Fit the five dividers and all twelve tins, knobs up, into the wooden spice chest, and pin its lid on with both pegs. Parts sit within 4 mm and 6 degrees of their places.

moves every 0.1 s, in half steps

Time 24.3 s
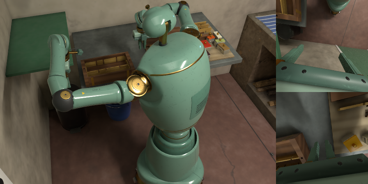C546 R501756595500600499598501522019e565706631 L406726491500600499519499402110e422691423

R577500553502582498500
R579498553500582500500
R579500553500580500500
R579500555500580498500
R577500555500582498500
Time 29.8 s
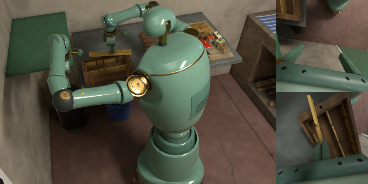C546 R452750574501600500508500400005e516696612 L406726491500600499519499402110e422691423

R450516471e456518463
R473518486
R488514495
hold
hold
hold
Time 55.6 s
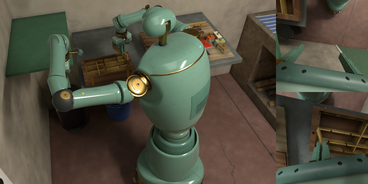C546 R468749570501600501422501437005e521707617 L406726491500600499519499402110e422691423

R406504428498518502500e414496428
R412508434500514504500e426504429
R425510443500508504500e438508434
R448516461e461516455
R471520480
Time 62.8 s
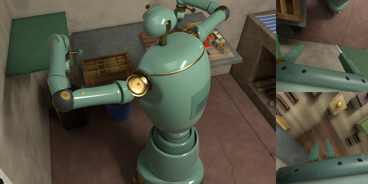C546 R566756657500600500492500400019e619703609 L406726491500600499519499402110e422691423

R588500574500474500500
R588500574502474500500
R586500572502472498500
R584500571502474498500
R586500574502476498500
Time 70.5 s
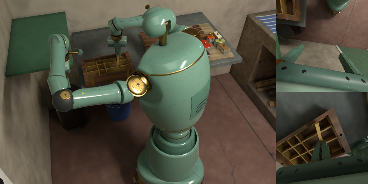C546 R462754572500600500600500502005e518718614 L406726491500600499519499402110e422691423

R500520498500494500500
R498520498500486500500
R498520500500476500500
R496516500500468500500
R496510498500468500500
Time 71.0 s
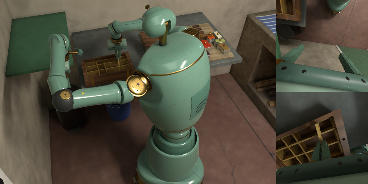C546 R462759571500600500598500517005e518724613 L406726491500600499519499402110e422691423

R496506498500474502500
R498504498500486502500
R500500500
hold
hold
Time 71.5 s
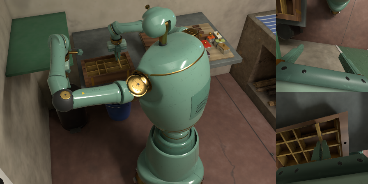C546 R461760571499600500596501529005e517726613 L406726491500600499519499402110e422691423

R502512500e500516496
R502526500e502530494
R502536498e504534492
R502536500502500500500e504532492
R502532500
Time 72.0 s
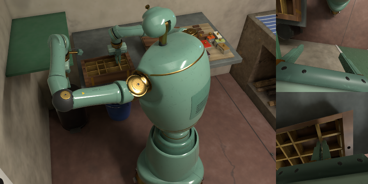C546 R461768571500600500596500529005e518732611 L406726491500600499519499402110e422691423

R502526498
R500516500
R500506500500500500514
R500502500500500500511
hold
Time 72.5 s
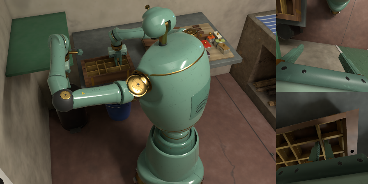C546 R461771571500600500596500529016e519736610 L406726491500600499519499402110e422691423

hold
R502496500
R502480500
R502462500
R500442498
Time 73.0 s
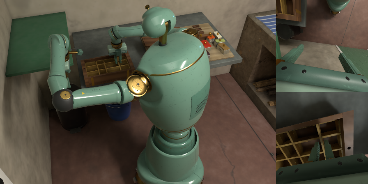C546 R461766571500600501596500529016e518733611 L406726491500600499519499402110e422691423

R500432498
R500442498
R502460500
R502480500
hold
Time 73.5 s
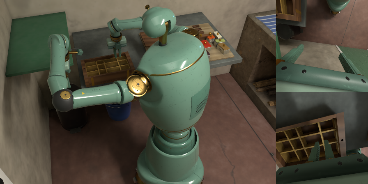C546 R461755571500600501596500529016e517721613 L406726491500600499519499402110e422691423

hold
hold
B498505500
B495513500
B491521500
B487529500
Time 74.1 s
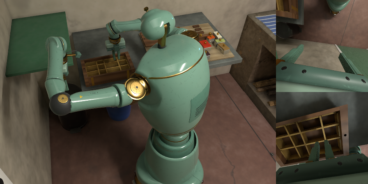C546 R459755565500600500596500529016e515721608 L404726485500600499519499402110e421691418

B484536500
B482542500
B481544500
B480545500
B481544500
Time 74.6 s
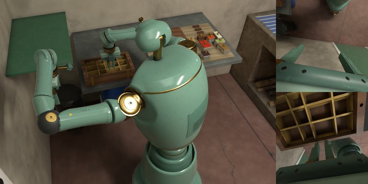C546 R453755542500600500596500529016e509721586 L398726462500600499519499402110e415691396

B482541500
B485535500
B488528500
B491520500
B495511500
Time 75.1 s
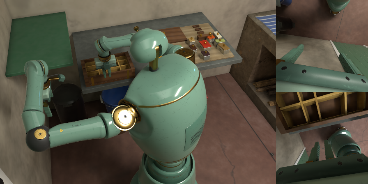C546 R449755526500600501596500529016e505721568 L394726445500600499519499402110e410691379

hold
hold
hold
hold
hold
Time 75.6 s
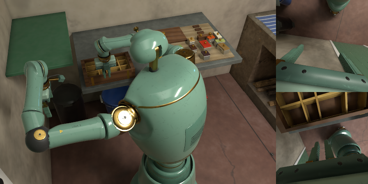C546 R449755525500600501596500529016e504721567 L394726445500600499519499402110e410691378

hold
R504500502
R515498511500502500500
R533498522500504500500
R556500540500514500500
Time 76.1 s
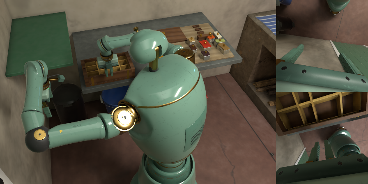C546 R453755529500600501596500527016e507721570 L394726445500600499519499402110e410691378

R573500553500524500511
R582500561500532500500e591494550
R588500564500536500500e599496544
R588500564500536498500e606494539
R590500566500536498500e610490531
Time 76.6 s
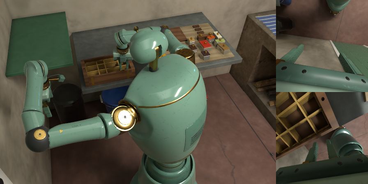C546 R475755545499600501600501498027e531720582 L394726445500600499519499402110e410691378

R590500566500538498500e613490523
R588500564498538498500
R588500564500536498500
R588500564500536498500
R590500566500538498500
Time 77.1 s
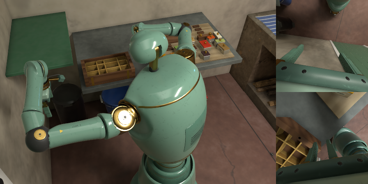C546 R497756562500600501594500466027e561717585 L394726445500600499519499402110e410691378

R588500566500538498500
R588500566500536500500
R590500566500536500500
R588502564500536498500
R586504562500536498500
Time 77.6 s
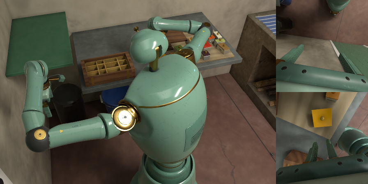C546 R520756579500600500578500437027e590711576 L394726445500600499519499402110e410691378

R577508557502526498500
R567512548502518500500
R544518531
R525518518
R510512507
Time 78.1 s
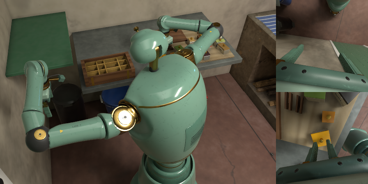C546 R532760588500600500570500429027e602707568 L394726445500600499519499402110e410691378

hold
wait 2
R500500500
R500502500
R496514500
R494528500
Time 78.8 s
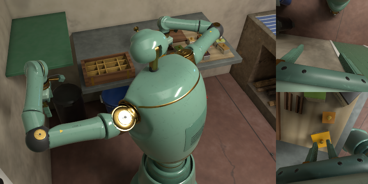C546 R532761588500600501570500429027e602707568 L394726445500600499519499402110e410691378

R496532500
R498526500
R500514498
hold
R502500500500502500500
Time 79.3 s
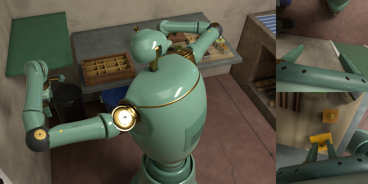C546 R531767588500600501570500429027e601708568 L394726445500600499519499402110e410691378

R500498500500502500473
R500498500
hold
hold
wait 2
R500480500
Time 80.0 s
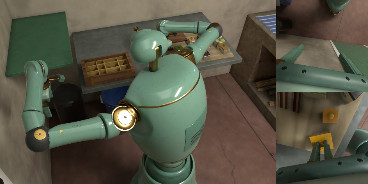C546 R531767588500600500570500428012e601708569 L394726445500600499519499402110e410691378

R500456498
R496430496
R485418491498498500500
R457422481498492500500
R428438471500486500500
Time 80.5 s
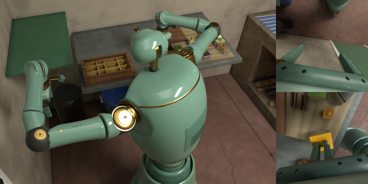C546 R527751586500600500571500430012e597708571 L394726445500600499519499402110e410691378

R408462462500478500500
R398478457500470500500e393522551
R397492455500466500500
R397496455500466500500
R395498455500466502500e388502523
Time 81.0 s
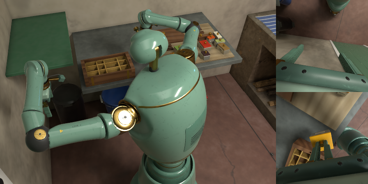C546 R502745576501600500587499450012e570713583 L394726445500600499519499402110e410691378

R397498455500466502500e395490515
R397498455500466502500e393488507
R397500455500466502500
R397498455500466502500
R397500455500466502500
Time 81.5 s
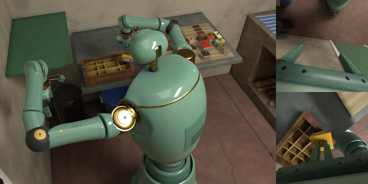C546 R475745564501600500598499479012e541712584 L394726445500600499519499402110e410691378

R397500455500466502500e395496473
R397500455500466502500
R398498457500466502500
R398500457498466502500
R396502457500466502500
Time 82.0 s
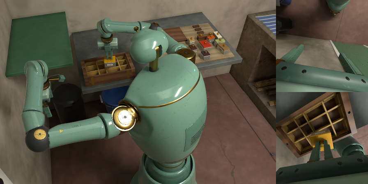C546 R448745553501600500600499509012e514712575 L394726445500600499519499402110e410691378

R399504455500468502500
R408508460500474502500e420506435
R420514467500482502500e434506438
R445520478
R471520488
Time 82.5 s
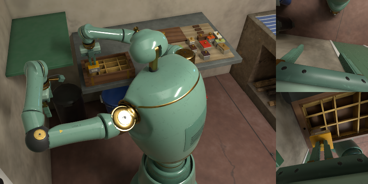C546 R426748544501600500596499529012e494713558 L394726445500600499519499402110e410691378

R490514497
R498504500500500502500
hold
hold
hold
hold
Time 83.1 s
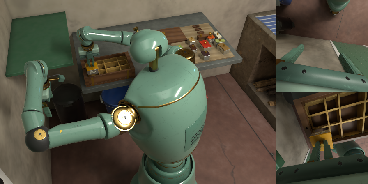C546 R425750543500600500596500529012e493714557 L394726445500600499519499402110e410691378

R502518502
R502536504
R502540502
R502532500
R502528498
